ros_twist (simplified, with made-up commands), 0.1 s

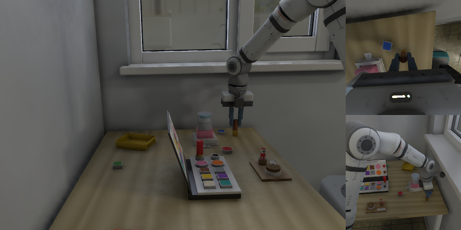R 377 -395 55, 1 -12 -99, -100 -9 0, 19. Base. Camera 507 719 377, 10 -96 -25, -100 -9 -2

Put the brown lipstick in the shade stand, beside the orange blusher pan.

twist: {linear: {x: 0.001, y: 0.007, z: 0.023}, angular: {x: 0.00, y: 0.00, z: 0.00}}
gripper: {position: 0.015}
cmd_vel: {linear: {x: 0.000, y: 0.000}, angular: {z: 0.00}}
